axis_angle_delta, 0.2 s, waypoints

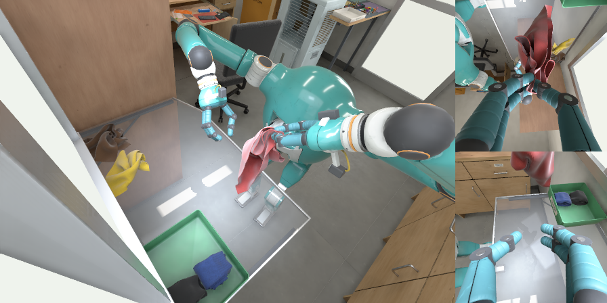R 453 -74 1073, 18 72 -67, 98 -19 6, 31, tips 0 -24 146, 12 23 147, -12 23 147. L 474 106 1236, -2 -73 -68, 98 -13 11, 0, tips 0 7 146, 12 -4 147, -12 -3 148. Base. Camera 814 228 1574, -50 -38 -78, -71 69 12

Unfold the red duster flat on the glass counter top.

right gripper: 3.0; thumb: 0.0 0.0 0.0; index: 0.0 0.0 0.0; middle: 0.0 0.0 0.0
left position: 0.0 0.0 -0.3; rotation: 0.19 -0.63 -0.75 5.7; thumb: 0.0 -2.5 -1.4; index: 0.0 2.0 -1.1; middle: 0.0 2.2 -1.2
base: 0.0 0.0 0.0
